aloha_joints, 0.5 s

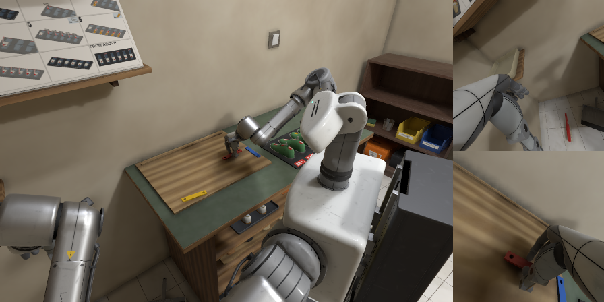R joints 85 87 -111 133 36 -65 112, 569 -387 29, 3 -1 -100, 88 -48 3, 4, tips 17 35 122, 18 65 124, 7 47 75, -11 44 66. L joints 28 79 9 129 78 -97 44, 521 429 249, 0 0 -100, -100 0 0, 104, tips 9 10 133, 25 -112 135, 7 -113 135, -11 -113 131. Torso joints 588. Base. Camera -2 511 761, 46 -69 -56, -84 -54 -3
[0.482, 1.385, 0.152, 2.257, 1.363, -1.695, 0.773, 1.00, 0.009, 0.010, 0.133, 0.025, -0.112, 0.135, 0.007, -0.113, 0.135, -0.011, -0.113, 0.131, 1.484, 1.525, -1.929, 2.314, 0.622, -1.141, 1.961, 0.04, 0.017, 0.035, 0.122, 0.018, 0.065, 0.124, 0.007, 0.047, 0.075, -0.011, 0.044, 0.066, 0.588, 0.000, 0.000, 0.000]

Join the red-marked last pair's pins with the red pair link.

[0.482, 1.385, 0.152, 2.257, 1.363, -1.695, 0.773, 1.00, 0.009, 0.010, 0.133, 0.025, -0.112, 0.135, 0.007, -0.113, 0.135, -0.011, -0.113, 0.131, 1.540, 1.901, -1.870, 2.400, 0.778, -0.965, 1.633, 0.00, 0.018, 0.045, 0.119, 0.020, 0.055, 0.120, 0.007, 0.047, 0.071, -0.011, 0.046, 0.062, 0.588, 0.000, 0.000, 0.000]
